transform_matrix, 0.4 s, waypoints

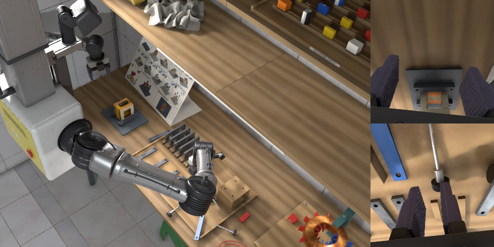R 431 -364 57, -8 1 -100, -6 -100 0, 22. L 448 347 146, 0 0 -100, 97 -26 0, 76. Base. Camera -344 -1048 1544, 47 47 -74, 73 -68 3
right matrix: 0.995 -0.061 -0.078 0.431 -0.061 -0.998 0.006 -0.364 -0.078 -0.001 -0.997 0.057; gripper: 0.022
left matrix: 0.259 0.966 0.001 0.448 0.966 -0.259 0.001 0.347 0.001 0.001 -1.000 0.146; gripper: 0.076
base: 0.000 0.000 0.000

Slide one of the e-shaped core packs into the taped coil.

right matrix: 0.997 -0.055 0.046 0.308 -0.055 -0.998 0.002 -0.306 0.045 -0.005 -0.999 0.059; gripper: 0.026
left matrix: 0.660 0.751 0.001 0.463 0.751 -0.660 0.003 0.219 0.003 -0.001 -1.000 0.139; gripper: 0.028
